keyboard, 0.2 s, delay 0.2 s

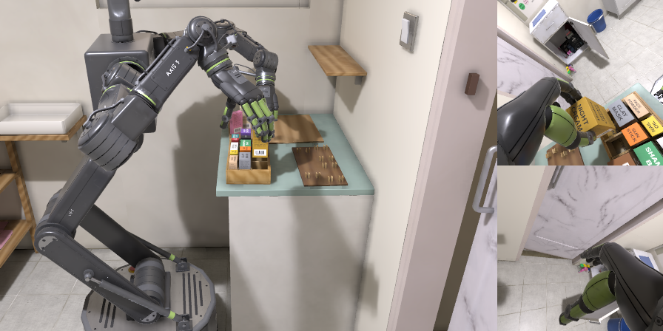R -5 365 904, 0 100 -1, 87 0 -49, 96, tips 15 -12 123, 21 106 124, 4 106 125, -13 107 122, -28 104 102. L 37 527 1299, 1 100 1, 4 -1 100, 52, tips 17 -11 125, 22 -77 124, 4 -77 125, -10 -40 66, -22 -39 60. Base. Camera 708, 0 45 89, 100 0 0

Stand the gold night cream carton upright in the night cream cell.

L> d1 f18 s2 i1 x15
